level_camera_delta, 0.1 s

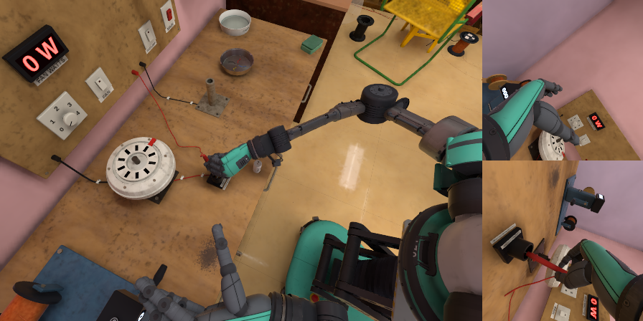R -81 634 313, -84 39 37, -40 0 -92, 1, tips 16 35 125, 16 59 125, 7 44 66, -10 42 59, -21 41 53. L -72 348 22, -59 -6 80, 80 -1 60, 96, tips 15 12 123, 21 -106 124, 4 -106 125, -13 -107 122, -28 -104 102. Camera 1558, 2 89 45, 100 -2 0

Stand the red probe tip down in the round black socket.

R500500500500500500501t500499500i500501500m500500499r500500500l500500500 L500500500
